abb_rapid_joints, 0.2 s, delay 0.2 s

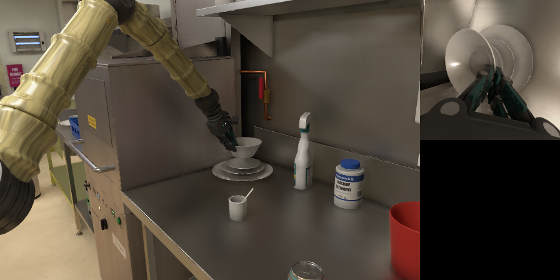R joints 137 11 -20 89 -12 -18 119, 869 -581 1037, 39 -33 -86, -67 54 -51, 5. Torso joints 639. Camera -425 -712 1425, 95 16 -27, 15 -99 -4
MoveAbsJ [137.1,11.2,-20.1,89.1,-12.4,-18.5,119.1], vmax, fine, tool0;
g_MoveTo 5.2;
Set_torso [638.6];

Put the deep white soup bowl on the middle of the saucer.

MoveAbsJ [136.3,12.7,-18.7,88.4,-13.3,-17.0,116.7], vmax, fine, tool0;
g_MoveTo 0.0;
